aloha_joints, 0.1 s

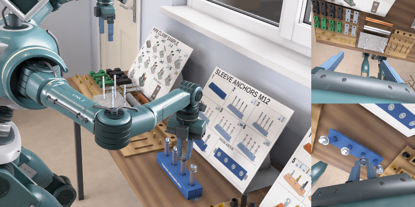R joints 73 67 -74 97 -96 91 165, 453 -381 870, -1 0 -100, 69 -72 -1, 18. L joints 115 55 -87 106 -69 108 -125, 401 253 1089, 0 0 -100, 0 -100 0, 110. Torso joints 336. Base. Camera -84 -1330 1547, 38 82 -42, 92 -40 4
[2.016, 0.967, -1.519, 1.855, -1.197, 1.892, -2.184, 1.00, 1.267, 1.178, -1.287, 1.695, -1.680, 1.591, 2.876, 0.16, 0.336, 0.000, 0.000, 0.000]

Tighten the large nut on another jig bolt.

[2.016, 0.967, -1.519, 1.854, -1.197, 1.891, -2.184, 1.00, 1.266, 1.178, -1.288, 1.695, -1.681, 1.589, 2.876, 0.25, 0.336, 0.000, 0.000, 0.000]
